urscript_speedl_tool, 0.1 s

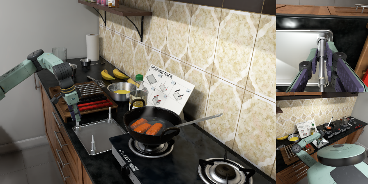R -273 621 1124, 18 98 10, -50 0 87, 14. Base. Camera 699, 1 39 92, 100 -4 0

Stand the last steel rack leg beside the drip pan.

speedl(in_tool([-0.002, 0.006, 0.019, 0.00, 0.00, 0.00]), a=5)
rq_move(239)
set_base([0.000, 0.000, 0.00])
